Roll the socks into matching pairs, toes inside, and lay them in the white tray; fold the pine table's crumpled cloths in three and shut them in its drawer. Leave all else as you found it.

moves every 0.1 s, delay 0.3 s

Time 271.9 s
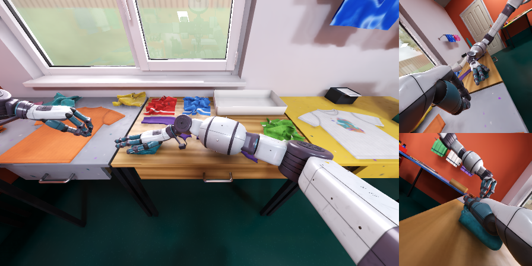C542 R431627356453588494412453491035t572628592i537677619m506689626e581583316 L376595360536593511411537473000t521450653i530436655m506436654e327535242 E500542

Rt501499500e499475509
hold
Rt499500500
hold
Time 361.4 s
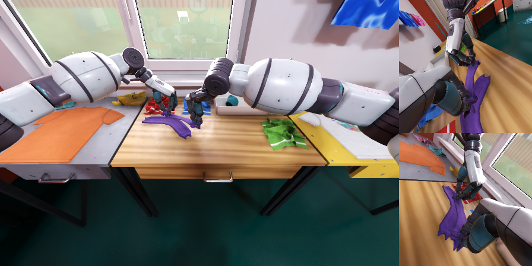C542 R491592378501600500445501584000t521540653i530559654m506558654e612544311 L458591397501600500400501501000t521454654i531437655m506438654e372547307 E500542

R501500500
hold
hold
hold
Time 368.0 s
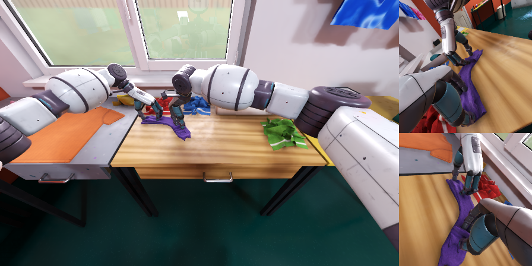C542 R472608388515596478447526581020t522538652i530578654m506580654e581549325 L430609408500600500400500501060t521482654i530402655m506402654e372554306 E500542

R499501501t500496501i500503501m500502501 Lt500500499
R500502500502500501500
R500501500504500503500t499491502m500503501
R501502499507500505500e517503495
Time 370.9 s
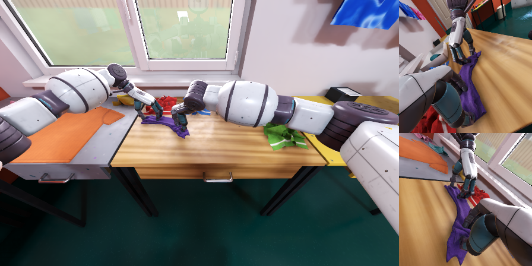C542 R474610385498600502445497583016t524545649i530576651m506586652e598556317 L430609408501600500400501501060t521482653i531402655m505402654e372554306 E500542

R501501500t499494502 Lm501500500
R501502500i500500501m500497501 Lt500501500
Rt500496502
hold
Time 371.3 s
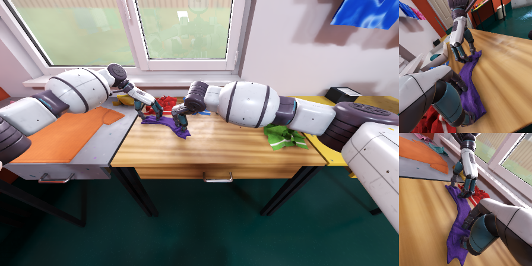C542 R474610384498600503445497583019t522539651i530576653m506581653e598556317 L430609408500600500400500501060t521482654i530402655m505402654e372554306 E500542

Rt500498501m500498500
Ri500499500
R501503500t500496501i500502501m500500499 Li500500499
R502503499t499490501i500510501m500508500
R502503498t499483501i500520501m500517500 Lm499500501
R502503498t500482500i500521500m500519500 Lt500501499
R502503498t500483500i500517499
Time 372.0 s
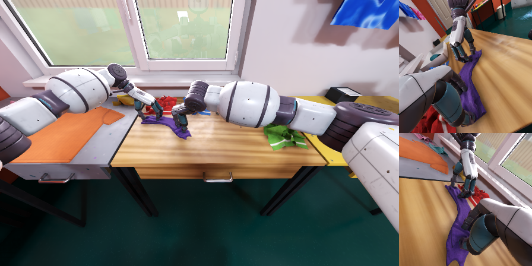C542 R474610384498600503445497583024t522535653i530579655m506581654e599556317 L430609408500600500400500501060t521482654i530402654m506402654e372554306 E500542

R502503498t500486500i500511499 Li500500501m500499500
R502503497t500489500i500504499
R502503497t500491500i500499500
R502503497i500497500
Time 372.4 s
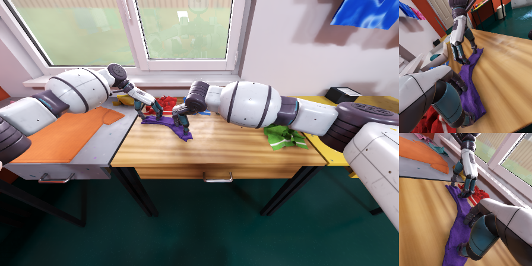C542 R475609383498600502445497584061t521519653i530601654m506599654e599556317 L430609408500600500400500501061t521483653i530402654m505402655e372554306 E500542

R502503497 Lt500500501
R502503497
R502503498
R502503498 Li500501500m500500499
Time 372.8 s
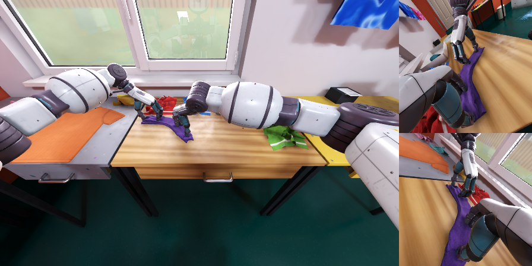C542 R476609382498600502445497584064t521515653i530600654m506599654e600556316 L430609408501600500400501501061t521483653i530401655m506401655e372554306 E500542

R503503497
Rt500496501
Lm500501500
hold
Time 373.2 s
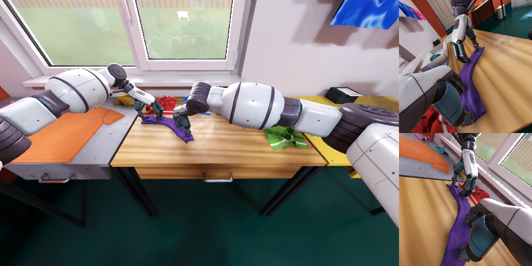C542 R477610381498600502445497584064t522515653i530600654m506600654e601556316 L430609408501600500400501501061t521482654i530401655m506401654e372554306 E500542

Rt500502500i500498500m500499500
Rt500509499i500494500m500497500
Rt500515498i500491499m500495499
Rt500512499i500492500
Rt500506500m500496500
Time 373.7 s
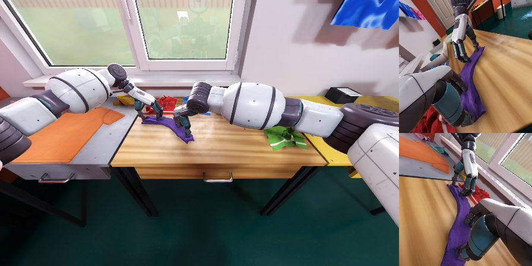C542 R477609380498600502445497584060t522518653i530598654m506599654e601556316 L430609408500600500400500501060t521482654i530402655m506402654e372554306 E500542

Rt500500501m500497500 Lt500501499
Rm500497500
Rm500497500
Ri500499500
Rt500499500
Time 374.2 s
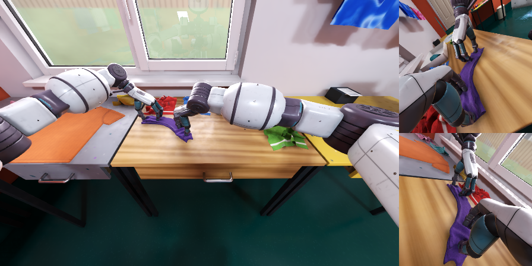C542 R477610380498600502445497583043t522529653i530591654m506593654e601557316 L430609408500600500400500501060t521482653i530402655m506402654e372554306 E500542

R500503500 Li499501499
R499503498t500498500 L499501499t500500501
R498502494500501500500 L498502496
R496502489 L498502491500501500500
R494502484500502500500t500497501 L497502486
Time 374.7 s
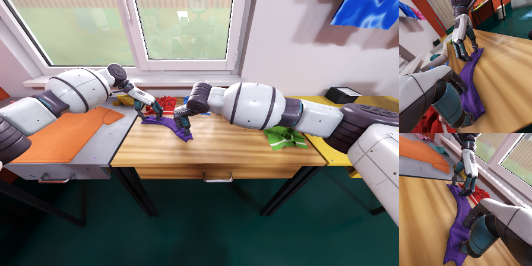C542 R477610380498600502445497583042t522528653i530590654m506591654e602556316 L430609408500600500400500501060t521483653i530402655m506402654e372554306 E500542

R493502481 L495502483500502500500t501500500i501500501m500499501
R491502477500502500500 L494502480
R491503475500502500500 L495502478499502500500
R491503474500502500500 L495502477499503500500
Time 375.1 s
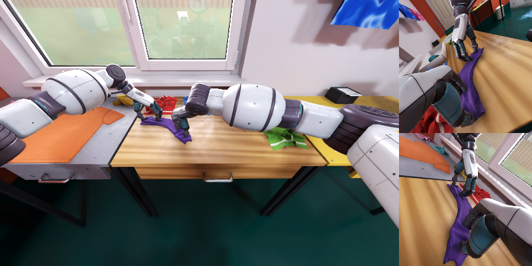C542 R475609375498600503447497585042t521528653i530590654m506591654e601558315 L429609403500600501400500502060t521482653i529402654m506402654e367555302 E500542

R491503475500502500500 L495503477499503500500t501501500
R490503475500503500500 L494503478499502500500
R490503475 L494502478499502500500
R490503474499502500500 L494503477499503500500m501500500
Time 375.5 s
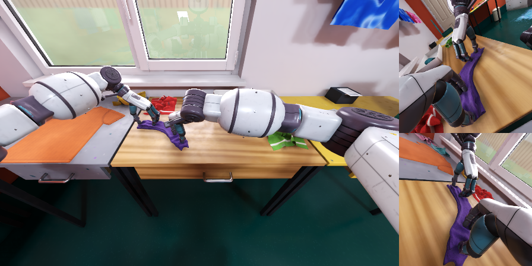C542 R472610366498600503449496586042t521528653i530590654m506591654e600560316 L427609394500600501400500506060t521482653i530402655m506401655e360556296 E500542

R490503474499502500500 L495503477499503500500
R491503474500503499500 L495502477499503500500
R491503475 L495502478
R490503475500502500500 L495503478500502500500
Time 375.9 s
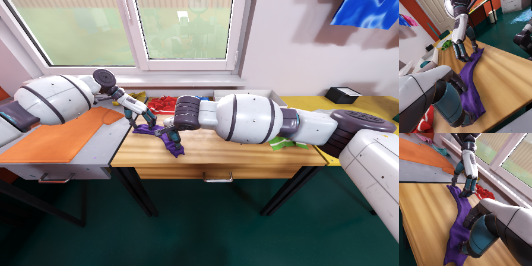C542 R468610355498600503452497588042t521528653i530590654m506591654e597562316 L425609385500600501400500509060t522482653i530402655m506402655e354557289 E500542

R490503475500502500500 L495503478500503500500
R491503477500502500500 L496502479t500501500m499500500
R493503481500502500500 L496502483499502500500
R495503485 L497503487
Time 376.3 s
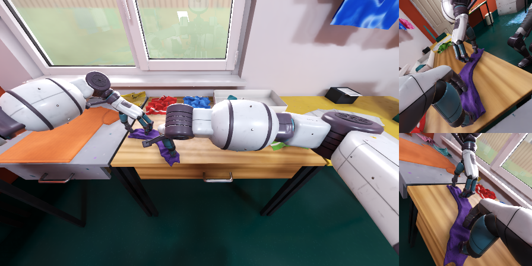C542 R464610345499600503455497589042t520528653i530590654m506591654e593565318 L423609376501600501401500512060t522482653i530402655m506402655e348557282 E500542

R496503490499501500500 L498503491499501500500
hold
R499501499 Li500499499
Rm500499501
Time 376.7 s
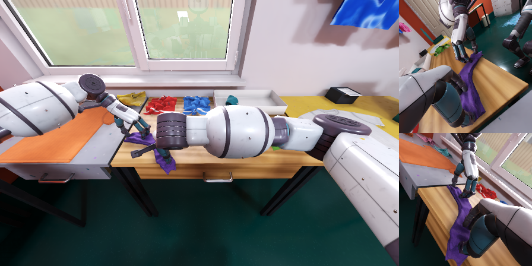C542 R462610338499600503457496590043t521527653i530590654m506591654e591566318 L421609370501600501401501514060t521482653i530402655m505402654e346557279 E500542

hold
Li500499500
Lm501499500
R500501500500500500500 Li500500501
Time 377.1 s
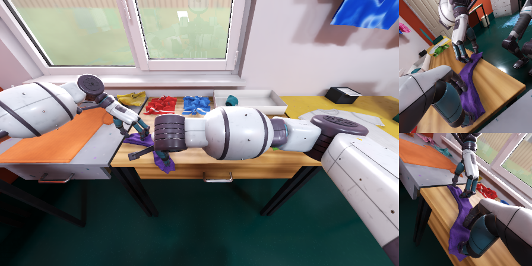C542 R461610337499600503458497590044t521526653i530590654m506590654e590567318 L421609369501600501401501515060t521483653i530402654m505402654e345557278 E500542

R500498500501500500500t500496500i500504501m500503500 Lt501501500
R500494500502500501500t500491500i500509501m500509500
R499490500503500502500t500488500i500512500m500513500
R500488499505500502500t500490500i500509500e503493501
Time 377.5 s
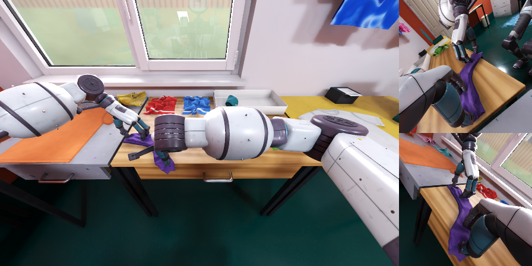C542 R461610337498600503458497590044t521526653i530590654m506590655e590567318 L421609369501600501401500515060t521482653i530402654m506402654e345557278 E500542

R501489498507500503500 Lt501500500
R502493496509500504500i500502500 Li500499500
R503498493511501505500 Lm499499501
R505500489513501506500
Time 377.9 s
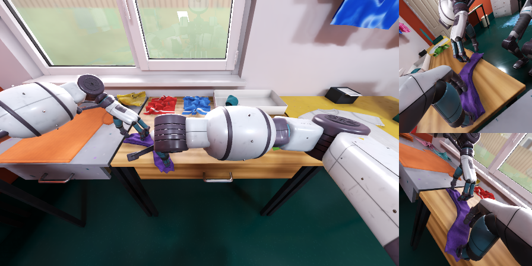C542 R461606337496600508458491590066t521515653i530601655m506602655e591565318 L421609369501600501401501515060t521483653i530402655m506402654e345557278 E500542

R507501485514501507500
R509501482516502507500e510516490
R509502480517502507500e508518490
R508502480517501507500e507520490
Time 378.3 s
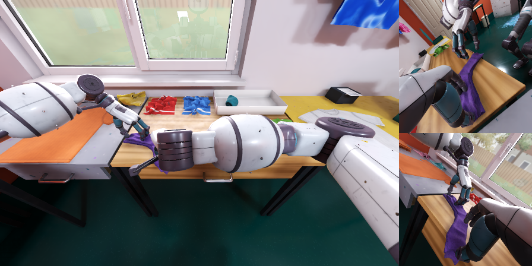C542 R462604334488596526460472587070t521513653i530603655m506603655e595570315 L421609369501600500401501515060t521482653i530402655m506402655e345557278 E500542

R508504481516501507500e507522489
R508505483515501507500e506522488
R508508483516501506500e506523486
R507512482516500506500e506525485 Lt501501501
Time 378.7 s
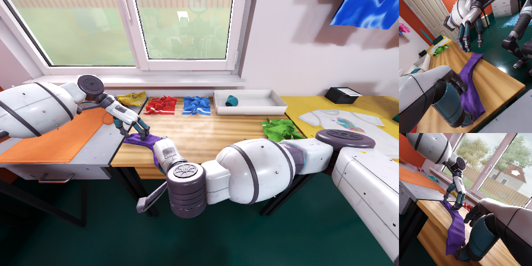C542 R465604327479585548466448578070t521513653i530603655m506603655e599578311 L421609369501600501401501515060t521482653i530402655m505402655e345557278 E500542

R506515484515500506500e505524485 Lm501499500
R505517488513500506500e504522486
R503517494509500504500e503516489
R501516498506500502500e502512492 Lt501501500
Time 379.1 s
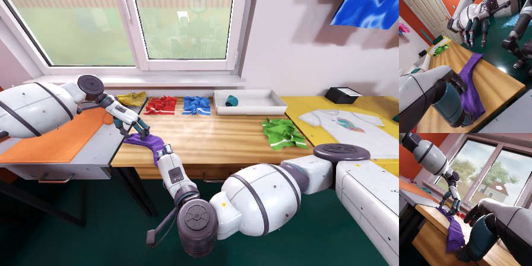C542 R468606320472570566472429564070t521513653i530603655m506603655e601588305 L421609369501600501401501515060t521482653i530402655m505402655e345557278 E500542

R500515501504500502500e500508494
R499514502503500501500
R499511503
R499507504501500500500 Lm499500500
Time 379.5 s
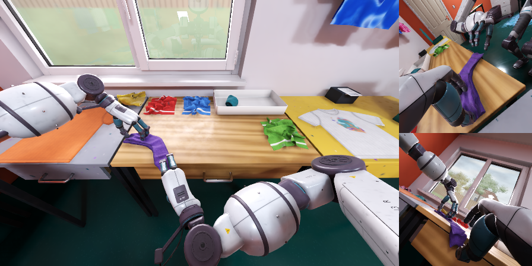C542 R469612318468559574476420555070t521513653i530603655m506603655e602593301 L421609369500600501401500515060t522482654i530402655m506402655e345557278 E500542

R499504503 Lt501501499
hold
hold
Lt500501500
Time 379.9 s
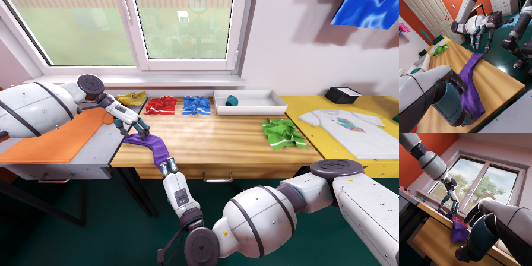C542 R469616319468557575477418552070t521513653i530603655m506603655e602595300 L421609369501600501401500515060t522482654i530402655m506402654e345557278 E500542

R499502502
R498503505
R496505509
R495506511e497498503 Lm501499500
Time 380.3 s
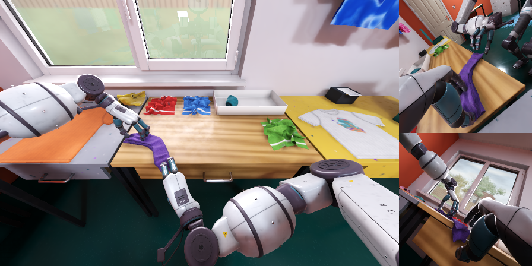C542 R468617319468557575477418552070t521513653i530603655m506603655e602595300 L421609369501600500401501515060t522483653i530402655m505402654e345557278 E500542

R494506513e496496504
R494504515e496496505 Lt500500501
R493502516e496496505
R493501516e496496505 Lm500500501
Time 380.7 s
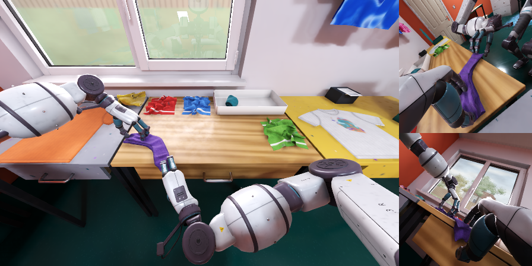C542 R467619324468557575477418553070t521513653i530603655m506603655e601594301 L421609369501600500401501515060t522483653i530402655m506402654e345557278 E500542

R494500515e496496504
R495500513e497497504
R496499511e498497503 Lt500501500i501500500
R497499508e498497502 Lm499499500
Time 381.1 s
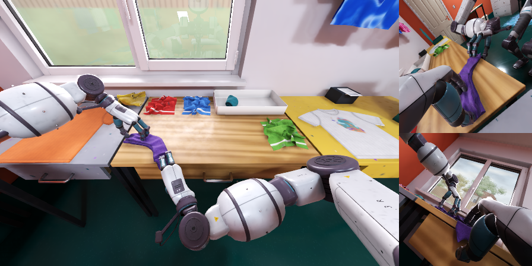C542 R464619330468557575477418553070t521513653i530603655m506603655e599593303 L421609369501600500401500515060t522482654i530402655m506402655e345557278 E500542

R499500505
hold
hold
hold
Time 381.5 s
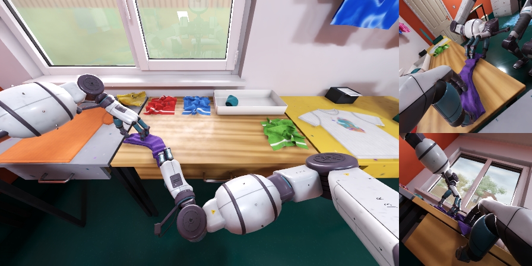C542 R463619334468557575477418553070t521513653i530603655m506603655e599592304 L421609369501600501401501515060t522482654i530402655m506402655e345557278 E500542

Lt500501499i500499500
Lm500499500
R499500500499500500500t500504500i500497500m500496500 Li499499500
R499498500497500499500t500506500i500495500m500495500 Li499499501
R499496501495500498500m500495500 Lm501499500
R500495502493500497500t500504500i500495500m500495500
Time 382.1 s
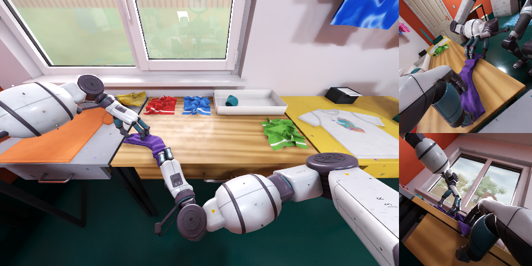C542 R463619334468557575477418553070t521513653i530603655m506603655e599592304 L421609369501600500401501515060t521482653i530402654m505402654e345557278 E500542

R500495501492500497500t500504500i500495500m500495500 Lt500501501i500499500
R499494501491500496500i500495500m500495500e499487507
R499494502489500495500t500504500i500494500m500495500e497484510 Lm500500501
R498492503487500494500t500504500i500494500m500494500e497481511
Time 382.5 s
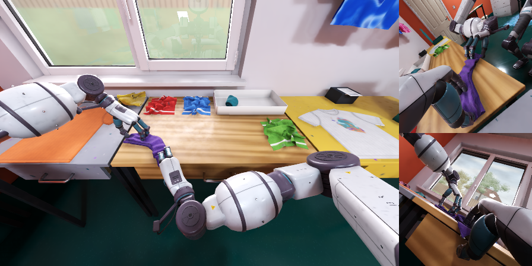C542 R463618334470564571475423559058t521519653i530597655m506597655e599589305 L421609369501600500401501515061t521483653i530402655m506401654e345557278 E500542

R498492503484500493500t500504500i500494500m500495500e496480511
R498491504483500493500t500504500i500494500m500494500e495476512 Li500499499
R499493502486500494500t500504500i500494500m500494500 Lm499500500
R500495501492500496500t500505500i500493500m500494500
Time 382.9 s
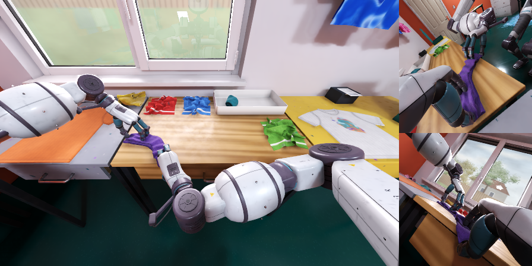C542 R462615334475577559470436571047t521523653i530591655m506590655e598582310 L421609369501600500401501515060t521483653i530402655m506402655e345557278 E500542

R500497500t500505500i500493500m500494500 Lt499500500
R500499499499500500500t500505500i500493500m500494500
R500499498t500505500i500493500m500494500
R501499497t500505499i500492499m500494499
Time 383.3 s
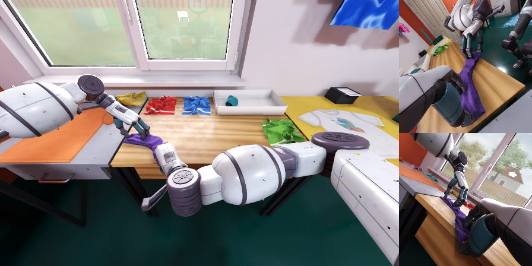C542 R463613334481587546466451580035t522528653i530584655m506583655e596576313 L421609369501600500401501515060t521482653i530402654m506402655e345557278 E500542

R501500497t500505500i500492499m500494499 Li500499501
R501500497t500505500i500492499m500494499 Lt500501500m500499500
R501500498m500495500
R502500498501500500500t499505500i500493500m500495500
